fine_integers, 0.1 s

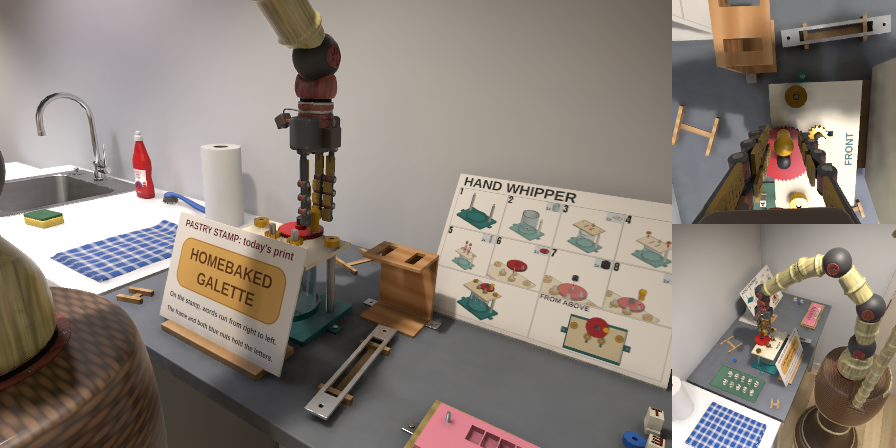R 564 -41 200, -1 0 -100, -100 1 1, 37. Base. Camera -62 -515 448, 78 53 -33, 57 -82 3
56366,-4149,19967,22071,-22271,-100,3735,0,0,0

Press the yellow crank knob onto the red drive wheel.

56388,-4201,20238,22086,-22251,-115,3738,26,2,0
